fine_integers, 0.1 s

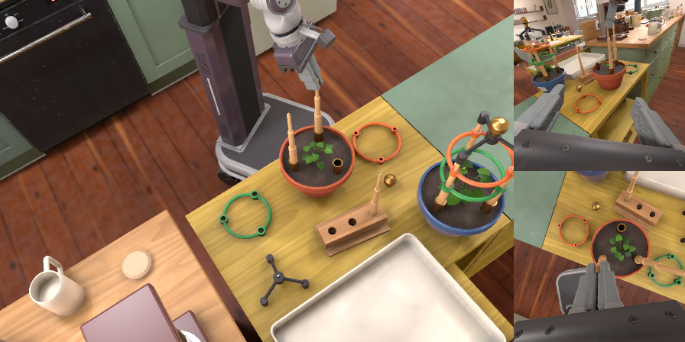R 337 -319 1094, 34 2 -94, 1 -100 -1, 6. L 326 62 1042, 17 -97 -19, -94 -10 -32, 94. Base. Camera 623 -911 1876, -33 39 -86, 88 46 -12
33687,-31873,109402,-30807,-178,-5383,629,32587,6248,104230,13098,-15388,14464,9400,0,0,0

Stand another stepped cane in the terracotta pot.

33697,-31839,108831,-30830,-185,-5391,12,32562,6241,104238,13093,-15398,14473,9400,-26,-7,0
